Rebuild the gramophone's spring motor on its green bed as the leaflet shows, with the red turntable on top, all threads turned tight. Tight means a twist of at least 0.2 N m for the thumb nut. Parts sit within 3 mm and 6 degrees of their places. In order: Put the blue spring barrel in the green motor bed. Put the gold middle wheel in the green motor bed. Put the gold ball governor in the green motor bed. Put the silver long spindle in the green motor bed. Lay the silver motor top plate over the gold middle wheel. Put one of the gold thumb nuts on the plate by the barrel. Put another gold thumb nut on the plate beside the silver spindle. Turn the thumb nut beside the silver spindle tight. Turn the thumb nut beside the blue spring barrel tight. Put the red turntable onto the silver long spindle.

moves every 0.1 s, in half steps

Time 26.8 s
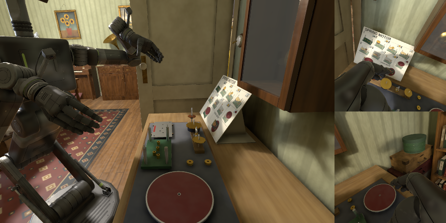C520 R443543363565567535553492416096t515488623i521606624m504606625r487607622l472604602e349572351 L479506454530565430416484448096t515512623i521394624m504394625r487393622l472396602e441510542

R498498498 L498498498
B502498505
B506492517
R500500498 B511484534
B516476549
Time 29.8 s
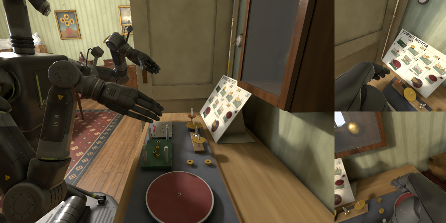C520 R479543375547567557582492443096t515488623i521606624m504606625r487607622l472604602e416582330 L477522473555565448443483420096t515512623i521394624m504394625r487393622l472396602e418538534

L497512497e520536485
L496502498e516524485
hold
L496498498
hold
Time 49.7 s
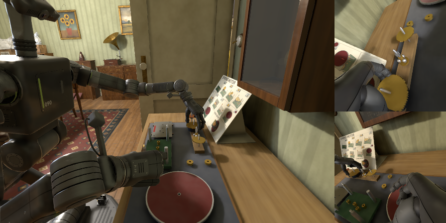C520 R482572350490557582599500512047t515504624i516589625m506544574r490540566l478539560e396586313 L530596452501600499437501578066t515494625i524412625m506413625r490459557l478459552e443553497

hold
hold
L498478500r499499499l500499499
L498456500
L500428500
L498408500
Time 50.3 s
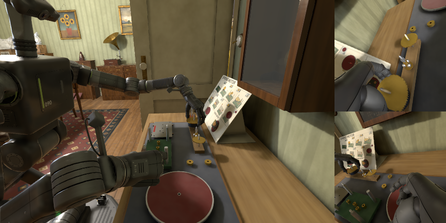C520 R482572350490557582599500512047t515504624i516589625m506544574r490540566l478539560e396586313 L530587452502600499437502578066t515494625i524412625m506413625r490458556l478458551e444551498

L490394494500502500500e512454510
L478392486500506500500e510454514
L452414464500512500500e500474516
L428444446500518500500e492498516
L410472432498524502500e486516516
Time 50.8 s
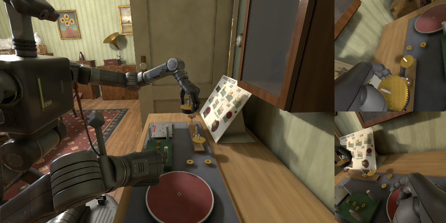C520 R482572350490557582599500512047t515504624i516589625m506544574r490540566l478539560e396586313 L520567444502600499445502583066t515494625i524412625m506413625r490458556l478458551e444543502

L406488431498526502500
L404498429500526502500
L404496427500526500500
L404498429500526500500
L406500431498526502500
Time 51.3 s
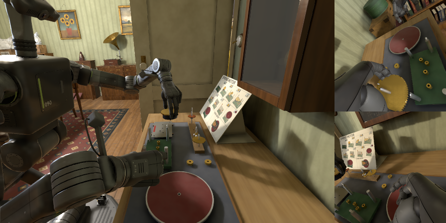C520 R482572350490557582599500512047t515504624i516589625m506544574r490540566l478539560e396586313 L496567426502600499465502594066t515494625i524412625m506413625r490458556l478458551e442549503

L416512438498524502500
L432528448500520502500
L460548470
L484562488t500482499r500499500
L496568500
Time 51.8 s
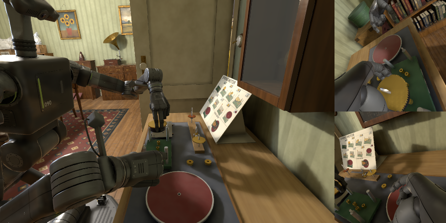C520 R482572350490557582599500512047t515504624i516589625m506544574r490540566l478539560e396586313 L485578417501600499475501597066t515494625i524412625m506413625r490457556l478458551e440556501

L498562502498500500500
L498538502
hold
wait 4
L498496502
L498498504
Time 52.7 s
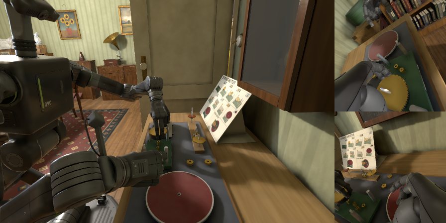C520 R482572350490557582599500512047t515504624i516589625m506544574r490540566l478539560e396586313 L485585417501600498475502597066t515494624i524412625m506413625r490457556l478458551e437560502

hold
L498496502
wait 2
L498500502500500502500
L498506504500500504500
hold
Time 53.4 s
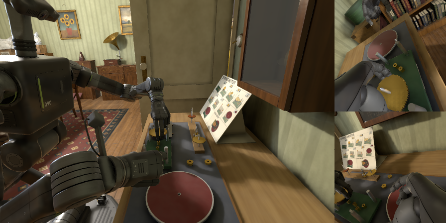C520 R482572350490557582599500512047t515504624i516589625m506544574r490540566l478539560e396586313 L484587418499600498475501597066t515494624i524412625m506413625r490457556l478458551e437561502

hold
hold
L496502500
L496508500
hold
hold
